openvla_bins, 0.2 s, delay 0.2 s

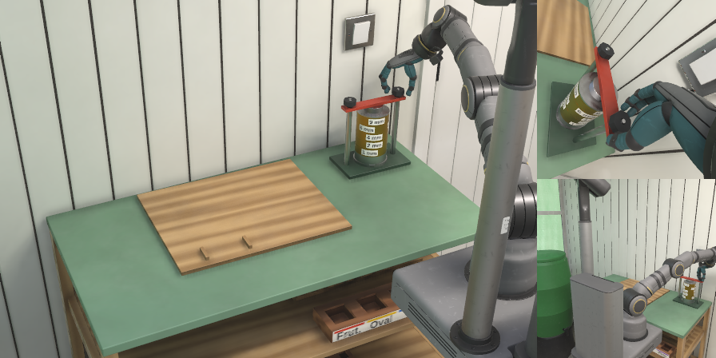R 322 -222 2055, 1 85 53, -93 -19 31, 41, tips 12 12 105, 18 66 105, 3 66 106. Base. Camera 1096, -1 -85 -53

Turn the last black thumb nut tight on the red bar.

128 128 128 128 132 131 81 128 136 128 128 120 128 128 120 128 128 128 128
